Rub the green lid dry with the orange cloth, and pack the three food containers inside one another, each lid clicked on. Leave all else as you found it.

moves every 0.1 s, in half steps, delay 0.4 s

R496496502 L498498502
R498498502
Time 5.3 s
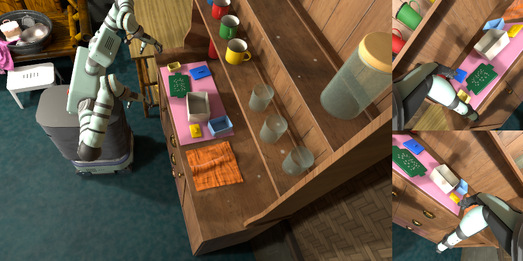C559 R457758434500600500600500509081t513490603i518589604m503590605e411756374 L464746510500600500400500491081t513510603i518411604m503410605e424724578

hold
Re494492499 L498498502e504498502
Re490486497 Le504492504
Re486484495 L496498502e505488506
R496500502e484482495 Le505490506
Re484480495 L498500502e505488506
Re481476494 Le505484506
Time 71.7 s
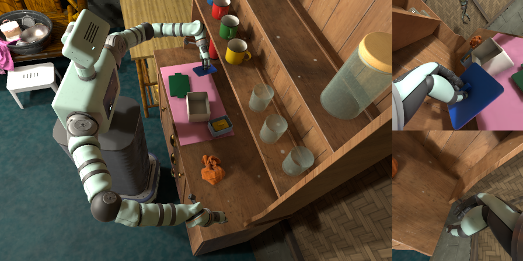C559 R544775310500600500600500509024t513521604i518558605m503558605e452706305 L537773513511596476458526587007t513473605i518453605m504453605e454749553

L528496397
L530496399t502486496i499508497m500506497
L532498399500502498500
L534498401
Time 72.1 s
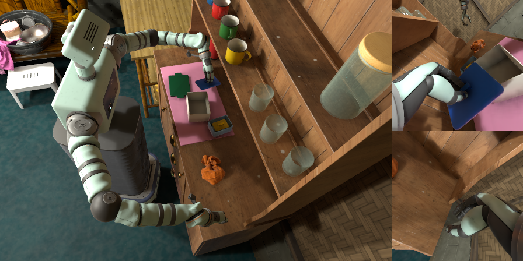C559 R544775310500600500600500509024t513521604i518558605m503558605e452706305 L541773489512596476459527587007t513473605i518453605m504453605e463754545

L536498401
L536504401
L534512407502500500500
L528524425510500503500
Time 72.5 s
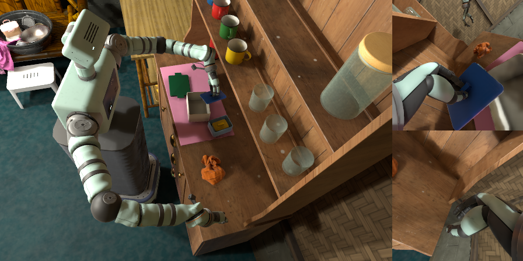C559 R544775310500600500600500509024t513521604i518558605m503558605e452706305 L548773467511596475460527587007t513473605i518453605m504453605e475756534

L518536448519500508500
L509542469527500512500
L505542486529500512500
L502530496523500508500
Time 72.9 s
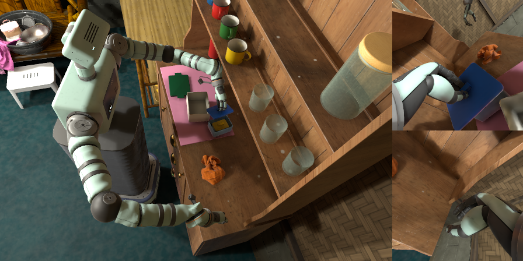C559 R544775310500600500600500509024t513521604i518558605m503558605e451706305 L556774445511596475460527588007t514473605i517453605m504453605e486755517

L500516500514500505500
L498506502
hold
Lt500486495
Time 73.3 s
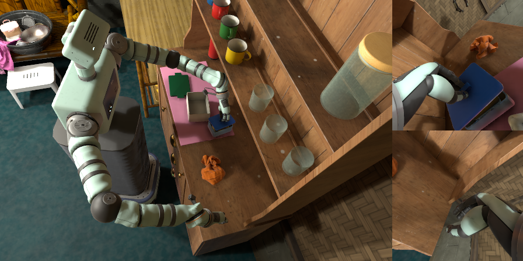C559 R544775310500600500600500509024t513521604i518558605m503558605e451706305 L559784438502600493459507591007t514473605i517453605m504453605e492751505

L498498502500500500500
hold
hold
hold
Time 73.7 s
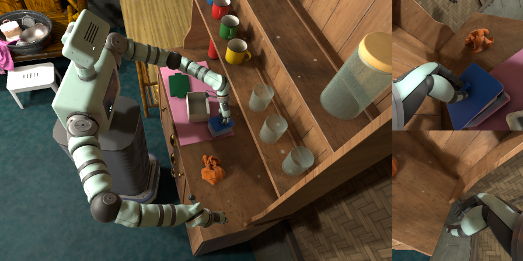C559 R544775310500600500600500509024t513521604i518558605m503558605e451706305 L559786437500600500459500591007t514473605i517453605m504453605e493750503

hold
L496496504
hold
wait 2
L496510504500506500500
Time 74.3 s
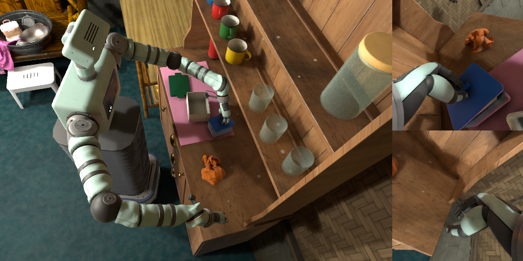C559 R544775310500600500600500509024t513521604i518558605m503558605e451706305 L560787437500600500459500591007t513473605i517453605m504453605e493750503

L496524504502510502500
L498520504502508502500
L498510502
L498506502
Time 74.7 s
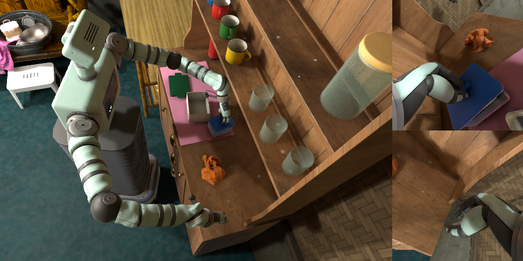C559 R544775310500600500600500509024t513521604i518558605m503558605e451706305 L559787438500600500460500592007t513473605i517453605m504453605e493750503

L496504502
L496500502
L498500502
L498500502
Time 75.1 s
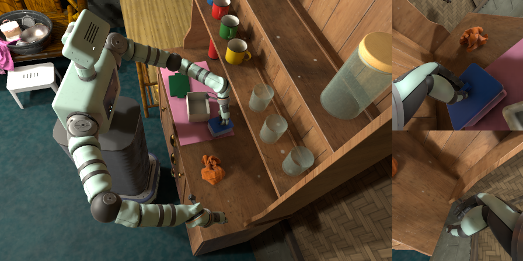C559 R544775310500600500600500509024t513521604i518558605m503558605e451706305 L559791438499600501464499593007t513473605i517453605m504453605e493751501

hold
hold
L498506502
L498512502
L498516504t500486496i500507498m500506497
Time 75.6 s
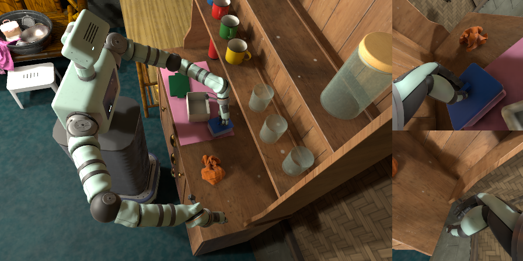C559 R543775310500600500600500509024t513521604i518558605m503558605e451706305 L559792438499600501464499593007t513473605i517453605m504453605e493751501

L498522504
L498524504t501486496i500509497m500504499
L498526504
hold
L496528504
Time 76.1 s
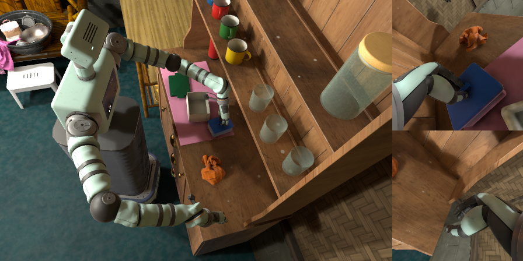C559 R543775310500600500600500509024t513521604i518558605m503558605e452706305 L559792438499600501464499593007t513473605i517453605m504453605e493751500

hold
L498530504
hold
hold
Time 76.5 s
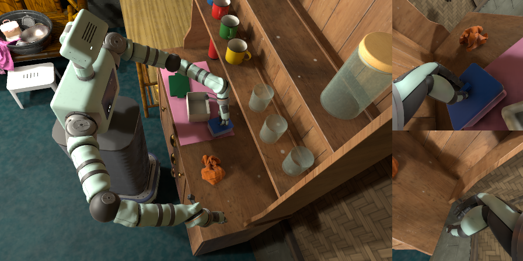C559 R543775310500600500600500509024t513521604i518558605m503558605e452706305 L559792438499600501464499593007t513473605i518454605m504454605e493751500

hold
L500498504
L498494504500500500500
L496482504498492496500
L492464505499484492500
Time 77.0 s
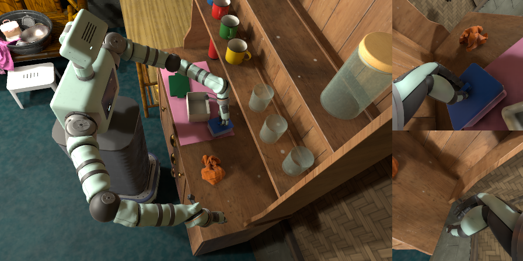C559 R543775310500600500600500509024t513521604i518558605m503558605e452707305 L559792438499600501464499593007t513473605i518454605m504454605e493751499

L490444503499474488500
L492434503499468486500
L494434502499466486500
L494436504499466486500
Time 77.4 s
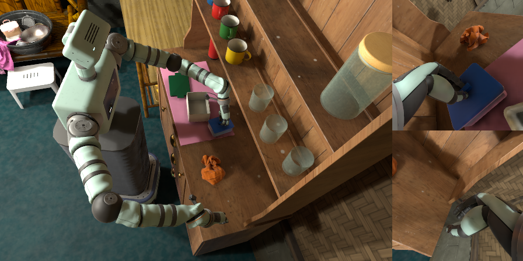C559 R544776310500600500600500509024t513521604i518558605m503558605e451706305 L560790438500600501460499592007t513473605i518453606m504453606e493751503

L491444509499466486500
L485450513499466486500
L478456520499466490500
L470464527498466494500
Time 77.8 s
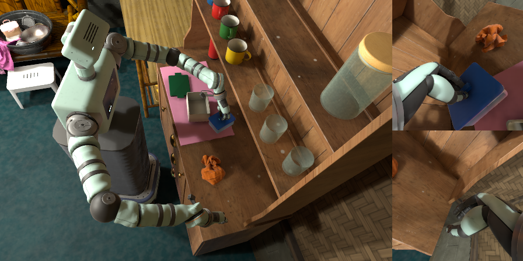C559 R543775310500600500600500509024t513521604i518558605m503558605e451706305 L559778438509600502442504582007t513473605i518453606m504453606e492749509

L465474533494464497500
L459482540494462497500
L454490546494464499500
L448496553492464499500
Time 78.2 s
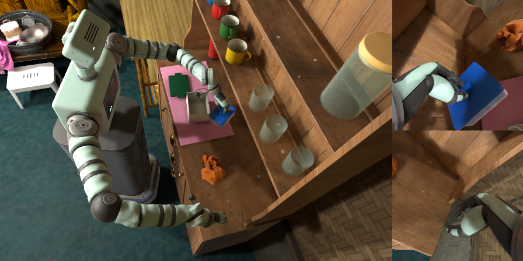C559 R544775310500600500600500509024t513521604i518558605m503558605e451706305 L556767441519598505422512561007t513473605i518453606m504453606e491746515

L444502553492464499500
L446506551494464501500
L454510546495466506500
L461514541493468513500
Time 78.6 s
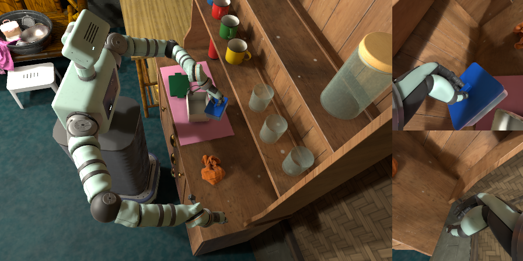C559 R544775310500600500600500509024t513521604i518558605m503558605e451706305 L548764449520598505410516540007t513473605i518453606m504453606e488747521

L467516537492470521500
L471516533492474525500
L478514524494478521500
L483510517495484514500e496502502
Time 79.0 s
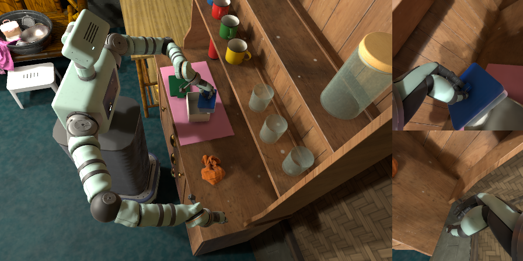C559 R543775310500600500600500509024t513521604i518558605m503558605e451706305 L537765460518598505403518514007t513473605i518453606m504453606e483750528

hold
hold
hold
hold
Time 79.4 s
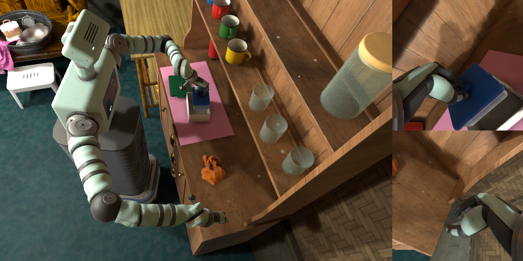C559 R544775310500600500600500509024t513521604i518558605m503558605e452706305 L531769466503600501400503493007t513473605i518453606m504453606e481749531

L498498502
hold
L498498500
hold
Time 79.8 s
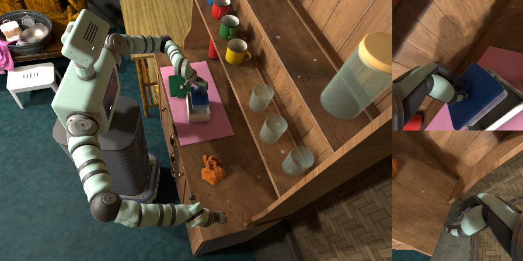C559 R544775310500600500600500509024t513521604i518558605m503558605e452706305 L530770467500600500400500490007t513473605i518453606m504453606e480750531

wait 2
Lm500505497
L496508502
L496528502500502502500
L496540500500504502500
L496544500
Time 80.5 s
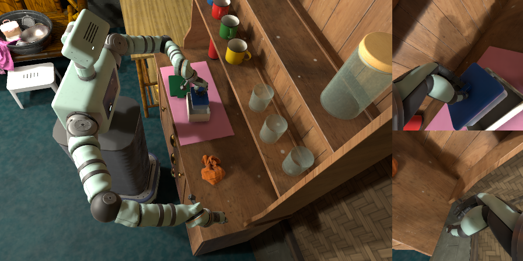C559 R544775310500600500600500509024t513521604i518558605m503558605e452706305 L530770467500600500400500490007t513473605i518453606m504453606e480750531

L496546502
L496546502
L498542502
L498536500
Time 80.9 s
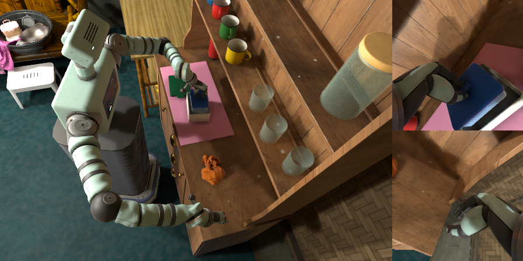C559 R544775310500600500600500509024t513521604i518558605m503558605e452706305 L529777467499600500400499492007t513473605i518453606m503453605e478753531

L498526500
L496516502
L498508502
hold
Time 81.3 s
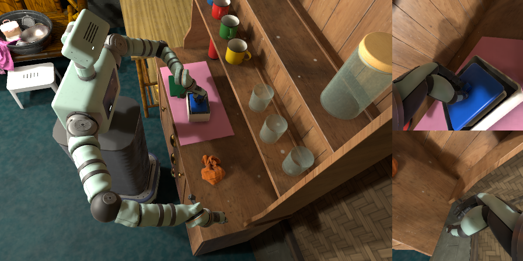C559 R544775310500600500600500509024t513521604i518558605m503558605e452706305 L529787467499600500400499492007t513473605i518453606m503453605e474759531

hold
hold
Lt501493498i499505498m500502499
L496496500t500499500i500499500m500501500
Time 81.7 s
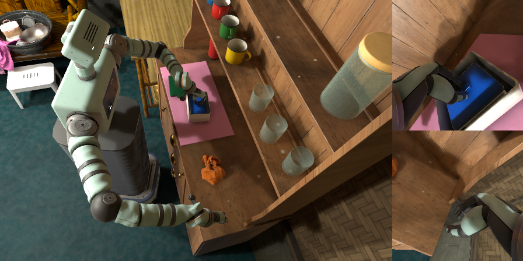C559 R543775310500600500600500509024t513521604i518558605m503558605e452706305 L529791467499600500400499492007t513473605i518453606m503453605e473761531

Lt500501500m500499500
L498496502t500502500i500498500m500498500
Lt500502500i500498500m500497500
L498496502t500502500i500497500m500497500
L498490502t500507500i500491500m500491500
L498480502t500511500i500486500m500486500
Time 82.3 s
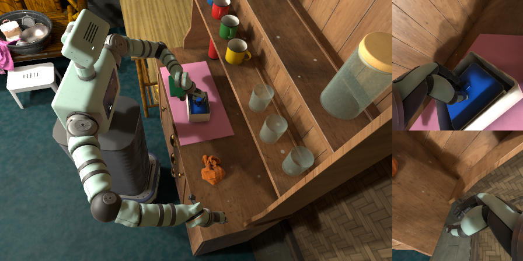C559 R544775310500600500600500509024t513521604i518558605m503558605e452706305 L529791467499600500400499492010t513475605i518452606m503452605e473761531

L498462500t500515499i500483500m500484500
L498446500t500514499i499484500m500484500
L498440502t500509500
L498442502t500504500
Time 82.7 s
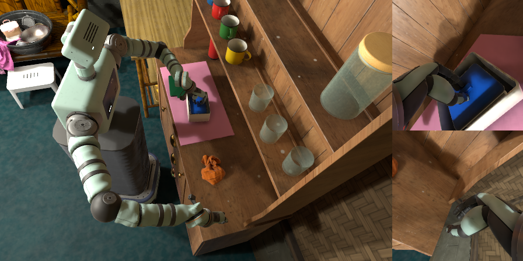C559 R544775310500600500600500509024t513521604i518558605m503558605e452706305 L529789467499600500400499492025t513481605i518443606m503443605e473760531

L498464502
L498486502
hold
L498498502498500498500
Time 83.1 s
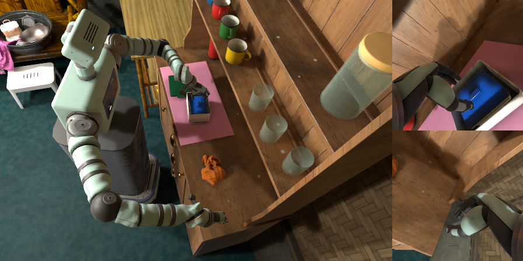C559 R544775310500600500600500509024t513521604i518558605m503558605e452706305 L529779467499600500400499492053t513494605i518428606m503429605e476756531

hold
L498498500500500500500
hold
hold
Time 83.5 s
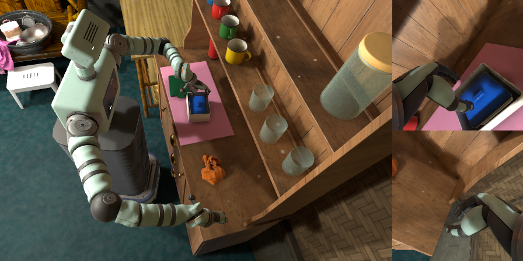C559 R544775310500600500600500509024t513521604i518558605m503558605e452706305 L529776467499600500400499492054t513494605i517428606m503428605e478754531

B500501501
B497509510
B493524525
B489537539
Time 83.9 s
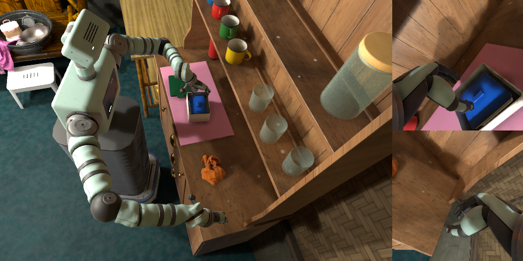C559 R544775310500600500600500509024t513521604i518558605m503558605e452706305 L529776467500600500400500492054t513494605i517428606m503428605e478754531

B487544546
B487543544
B490534535
B495519520
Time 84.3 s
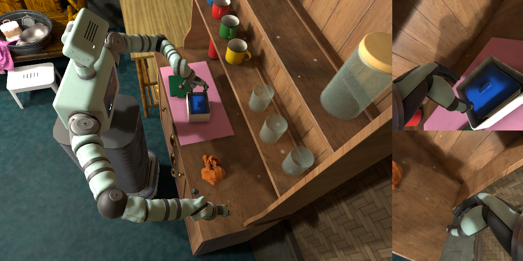C559 R549777321500600501599500514024t513521604i518558605m503558605e455706311 L526776477499600501401500487054t513494605i517428606m503427605e473754539

L502492474
hold
hold
hold
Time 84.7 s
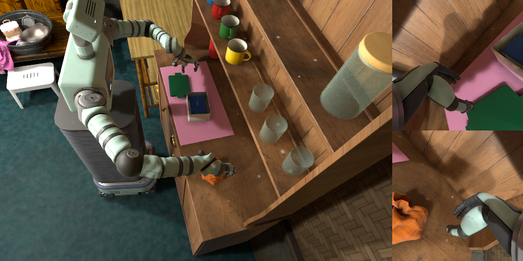C559 R555773362500600498597500526024t513521604i518558605m503558605e466706338 L514776515500600498403500475054t513494605i517428606m503427605e453754565

hold
hold
hold
hold
